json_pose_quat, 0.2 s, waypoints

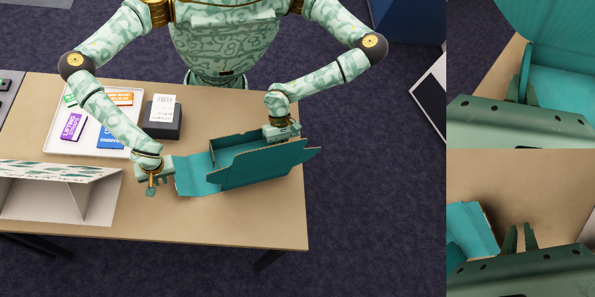R 570 -302 787, 1 7 -100, 8 -99 -7, 16. L 557 111 794, 62 8 -78, 7 -100 -5, 10. Base. Camera 971 -241 1745, -44 15 -88, 20 98 6
{"right": {"position": [0.570, -0.302, 0.787], "rotation": [0.035, -0.999, -0.040, -0.005], "gripper": 0.016}, "left": {"position": [0.557, 0.111, 0.794], "rotation": [0.033, -0.944, -0.025, -0.328], "gripper": 0.010}, "base": [0.000, 0.000, 0.000]}

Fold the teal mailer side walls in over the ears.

{"right": {"position": [0.571, -0.302, 0.786]}, "left": {"position": [0.557, 0.114, 0.785], "rotation": [0.057, -0.944, -0.026, -0.323], "gripper": 0.007}}
